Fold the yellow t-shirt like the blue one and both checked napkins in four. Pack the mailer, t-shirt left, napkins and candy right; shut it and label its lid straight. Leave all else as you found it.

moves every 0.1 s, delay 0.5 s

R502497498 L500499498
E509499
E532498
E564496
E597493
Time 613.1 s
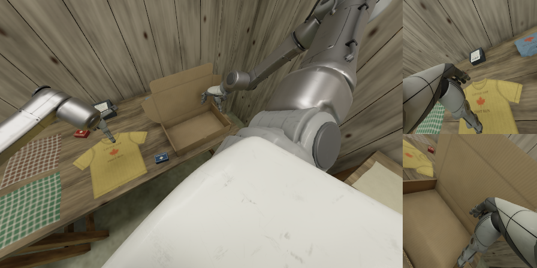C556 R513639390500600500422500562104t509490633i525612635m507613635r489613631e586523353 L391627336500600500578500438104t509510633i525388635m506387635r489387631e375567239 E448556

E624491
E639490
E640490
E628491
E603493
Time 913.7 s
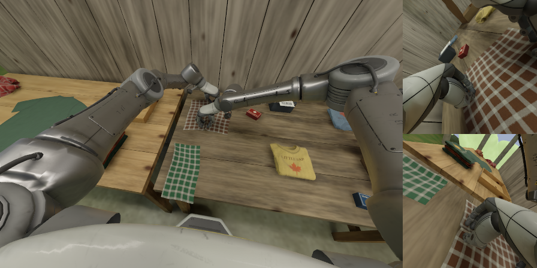C552 R504636370499600500403499522018t516534634i524569635m506569635r489564631e591545319 L516636416509598518403505522000t519447630i525439634m506443632r489441632e451562341 E509552

Rt499496501i500503501m500503500r500507500 Lt498509503r500498500
R500502498t499496500r500507500 Lt498510503i501502501m500497502r500498500
Rt499495500i501503500r500505500 Lm500499501
Ri501503500
Rt499496501i501503500 Li500501500
R500502499i500503500 L499501497
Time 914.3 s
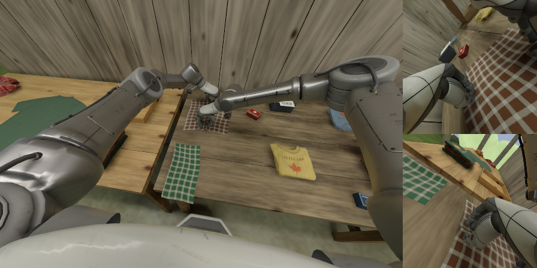C552 R504636370499600500403499522020t516533634i524569635m506569635r489566631e591545319 L516636415509598518403505522000t518452632i524439635m506442634r489441631e451562341 E509552

Rt499496501
hold
Rt500500501i500498500m500499500r500498500
Rt500508498i500496499m500498499r500495500 Li500499500
Rt501517495i499491498m500495498
Rt502522493i499489497m500493498r500496500
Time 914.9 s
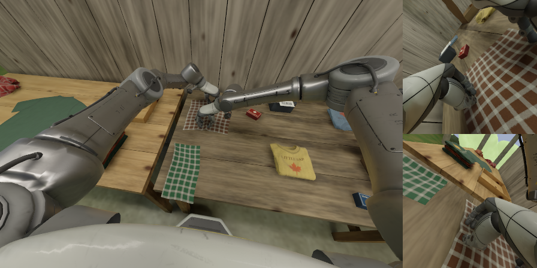C552 R504636370499600500403499522025t515531634i525572635m506572635r489573631e591545319 L516636416509598518403505522002t517459634i525441636m507440635r489440632e451562341 E509552

Rt502523491i498487496m500492498
Rt500515494r500498500
R500501499t499508497i499494499r500497500
Rt499503499i500496499m500498500r500497500
R500502499t498499501i500498500
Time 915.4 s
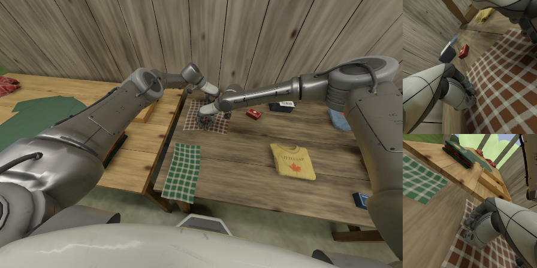C552 R504637370499600500403499522009t517542631i524566634m506568634r489568631e591545319 L516636415509598518403505522002t517459634i525441635m507440635r489440632e451562341 E509552

Rt498497502i501500501m500499501r500498500 Li500499500
Rt498496502r500499500
Rt498494502i501502501m500502501r500501500 Lt500501500
Rt498491503i501503502r500503500
R501502498m500503501
Rt499495502i500502501m500500501r500501500 Li500499501
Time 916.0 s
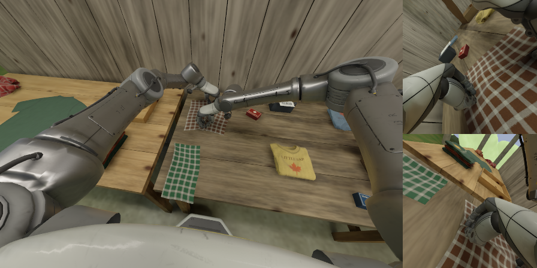C552 R504637370499600500403499522001t518546631i524563633m507564634r489563631e591545319 L516636416509598518403505522002t517459634i525440635m507440635r489440632e451562341 E509552

Rt500501500i500501500r500496500
R500502498t500508498i499496499m500497499r500495500
Rt501513496i499493498m500496499
Rt502518493i499490497m500495498r500498500 Li501498500
Rt501516493i499491497m500495498r500498500
Rt502524488i498486494m499492497
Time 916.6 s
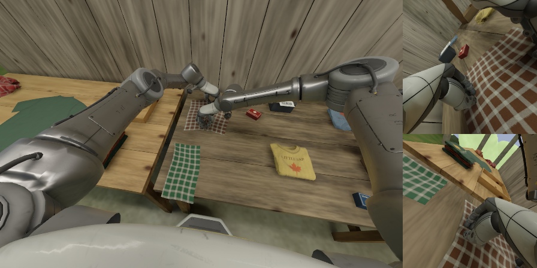C552 R504637370499600500403499522007t517540633i525563635m507565635r489565631e591545319 L516636416509598518403505522003t517459634i525440635m507440635r489440632e451562341 E509552

Rt502525488
Rt503530484i497482492m499490496r500499500
R500502499t504532482 Lt500499500i500499501
R500502499t504532482i498481491m500490495r500499500
Rt504532482
Rt504532482m500490495
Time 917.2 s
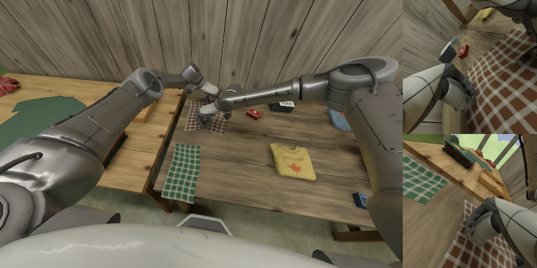C552 R504637370499600500403499522000t518545632i524561634m507562634r489559631e591545319 L516636416509598518403505522003t517459634i525440635m507440635r489440632e451562341 E509552

Rt504532482i499480491 Lt500501500
Rt504532482
Rt504532482
Rt504532482 Li500498500
Rt504532482
Rt504532482
R500500498t504532482 L499498497i501497501m500499500r500499500
R500498498t504532482 L498492497t500501500
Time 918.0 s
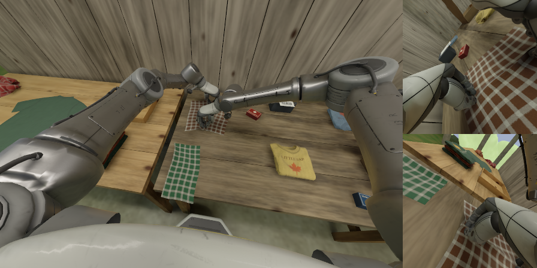C552 R504637370499600500403499522000t518546632i522561634m507562634r489558631e591545319 L516636415509598518403505522003t517460634i525440635m507440635r489440632e451562341 E509552

R500496498t504532482 L498488497500500501500t500502500i501496501m500498500r500498500
R500494498t504532482 L499486496i500499500
R500494497t504532482m499490496 L499489495500500501500t500503500i499499499m500497500r500497500
R500495497t504532482r500499500 L498494495
R500497497t504532482 L498497495498500501500t500503500i500498500m500497500r500497500
R500498496t504532482i499479491 L498498495497500501500t500503500i500497500m500497500r500497500e507513498
R499498494t504533482 L498499494497500501500t499503500i500497500m500497500r500496500e506513498
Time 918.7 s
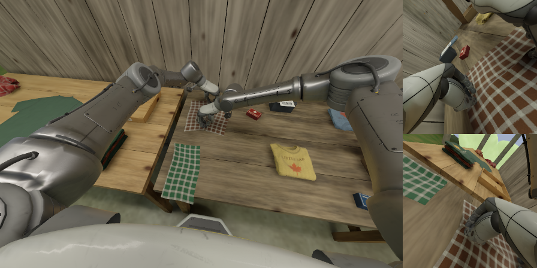C552 R504636369499600500403499522000t518546632i522561634m507561634r489558631e591545319 L515633415508598518402504522007t517461634i526436636m507438635r489438632e450559341 E509552

R499498493t504533482m500490495 L497499493497499501500t499503500i500497500m500497500r500496500e504509499
R498498491t504533482m500489495 L497499491496499501500t500503500i500497500m500497500
R499498490t504533482r500499500 L497499490496499501500t499504500i500496500m500496500r500497500
R499499489t504533482i498478490 L497499490496500501500
R499498489t504533482 L497499489497500501500t499504500i500496500m500496500r500496500
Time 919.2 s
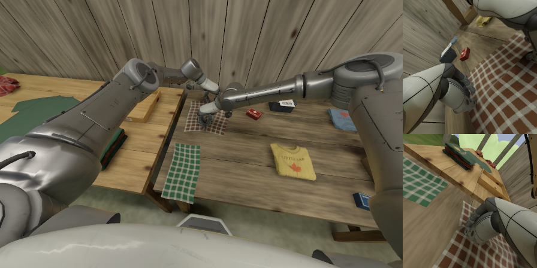C552 R504634368499600500403499522000t518546632i523561635m506561634r489557631e592543318 L515631414507599515402503522014t516465634i525434635m507434635r489434631e449556342 E509552

R498499488t504533482 L496499488497499501500
R498499486500500499500t504532482e499495500 L496498488496499501500t499504500i500496500m500496500r500495500
R497499484t504532482e499495500 L497499487496500501500t500502500i500498500m500498500r500498500
R498499484t504532482e499496500 L496500487497500501500t499505500i500495500m500495500r500495500
R498499483t504532482e502499499 L496500487497499501500t500503500i500498500m500498500r500498500
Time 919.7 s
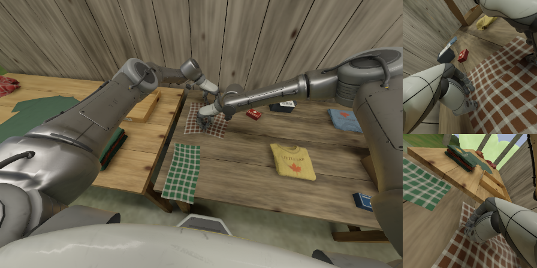C552 R503634364499600500403499522000t518547632i519563635m506560634r489556631e593541318 L513631410504600508402503521025t515470634i525429635m507429635r488429632e448556342 E509552

R497499482t504532482e506505498 L496499485496499501500t499505500i500495500m500495500r500495500
R498500486t504532482e504506499 L497498488497500501500
R499500492t504532482
Rt504532482
Rt504532482
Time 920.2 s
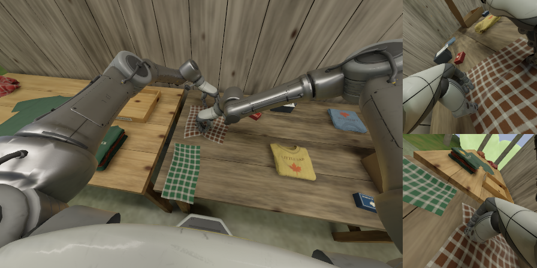C552 R502633357500600500403500522000t518548632i518563635m506559634r489556631e593537318 L511632404502600502402502519036t514475634i525423635m507423635r488422632e444551343 E509552

Rt504532482
Rt504532482 L499499498
Rt504532482
R500500498t504532482
Rt504532482
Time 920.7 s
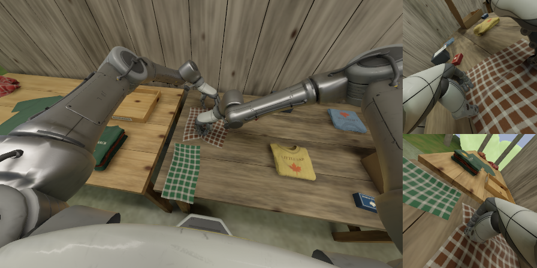C552 R501633353500600500403500522000t518548632i518563635m506559634r489556631e596539317 L510632401501600498402502519044t514479634i525419635m507419635r488418632e442549343 E509552

Rt504532482
R500499498t504532482
Rt504532482 L500499498
Rt504532482
Rt504532482
Rt504532482
Rt504532482
Rt504532482
Rt504532482 L500501498
Rt504532482 L501504497
Rt504532482 L502506496
Rt504532482 L502506496500501500500
Rt504532482 L502505496
Rt504532482 L502504496
Rt504532482 L501502496
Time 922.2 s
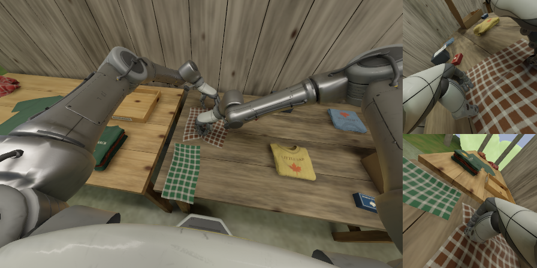C552 R502633353500600500403500522000t518548632i518563635m506559634r489556631e596539317 L510632400501600498402502519044t514479634i525419635m507419635r488418632e442549343 E509552

Rt504532482
Rt504532482 L499499499
Rt504532482
Rt504532482
Rt504532482 L500499498
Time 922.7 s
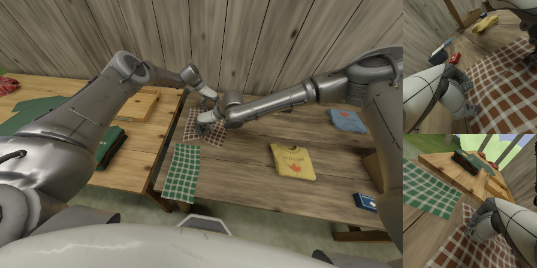C552 R501633353500600500403500522000t518548632i518563635m506559634r489556631e596539317 L511635399501600498402502520044t514479634i525419635m507419635r488418632e443552343 E509552

Rt504532482
Rt504532482
Rt504532482 L501499499
Rt504532482
Rt504532482 L500499499
Rt504532482
Rt504532482
